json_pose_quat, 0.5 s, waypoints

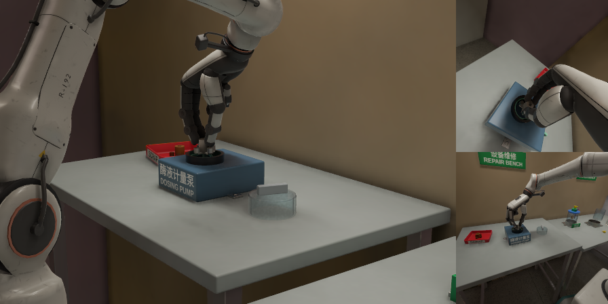R 629 238 113, -1 0 -100, 12 99 0, 13, tips 21 48 175, 34 81 177, 9 83 177, -14 61 79, -31 59 72. Camera -326 -796 408, 69 69 -23, 71 -70 0
{"arm": {"position": [0.629, 0.238, 0.113], "rotation": [0.003, -0.060, -0.998, -0.001], "gripper": 0.013, "thumb": [0.021, 0.048, 0.175], "index": [0.034, 0.081, 0.177], "middle": [0.009, 0.083, 0.177], "ring": [-0.014, 0.061, 0.079], "little": [-0.031, 0.059, 0.072]}}

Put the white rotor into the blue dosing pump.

{"arm": {"position": [0.628, 0.237, 0.098], "rotation": [0.004, -0.055, -0.998, 0.000], "gripper": 0.001, "thumb": [0.022, 0.082, 0.161], "index": [0.031, 0.065, 0.171], "middle": [0.008, 0.065, 0.168], "ring": [-0.015, 0.061, 0.079], "little": [-0.030, 0.059, 0.073]}}
